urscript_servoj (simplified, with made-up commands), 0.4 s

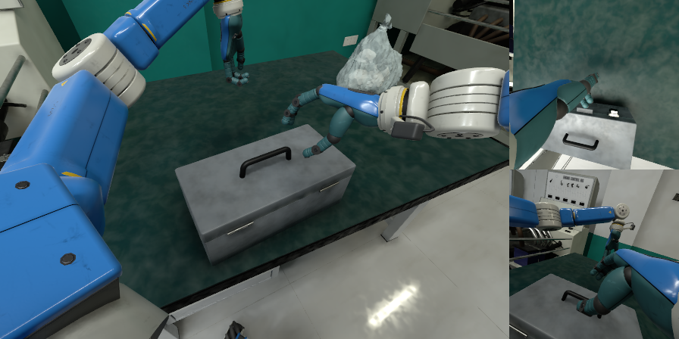R joints 126 51 -119 114 -116 -16 -98, 465 114 1081, -21 56 -80, 54 75 38, 57, tips 15 11 124, 21 82 126, 4 83 126. L joints 79 59 -45 58 -87 109 -58, 662 293 1085, 12 -76 -64, 19 -62 76, 0, tips 65 -95 79, 23 -80 105, 5 -84 111. Torso joints 551. Base. Camera 126 36 1342, 62 31 -72, 44 -90 0
right: servoj([2.2038, 0.8920, -2.0844, 1.9950, -2.0271, -0.2728, -1.7144])
right: rq_move(103)
right: set_thumb([0.015, 0.011, 0.124])
right: set_index([0.021, 0.082, 0.126])
right: set_middle([0.004, 0.083, 0.126])
left: servoj([1.3747, 1.0230, -0.7895, 1.0165, -1.5158, 1.9069, -1.0140])
left: rq_move(255)
left: set_thumb([0.065, -0.095, 0.079])
left: set_index([0.023, -0.080, 0.105])
left: set_middle([0.005, -0.084, 0.111])
set_torso([0.551])
set_base([0.000, 0.000, 0.0000])

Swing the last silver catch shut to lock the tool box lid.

right: servoj([2.2113, 0.9017, -2.0928, 2.0074, -2.0337, -0.2770, -1.7103])
right: rq_move(104)
right: set_index([0.021, 0.083, 0.126])
left: servoj([1.3733, 1.0239, -0.7887, 1.0182, -1.5161, 1.9064, -1.0136])
left: set_thumb([0.065, -0.096, 0.079])
left: set_index([0.023, -0.081, 0.104])
left: set_middle([0.004, -0.084, 0.111])
set_base([0.000, 0.000, -0.0003])
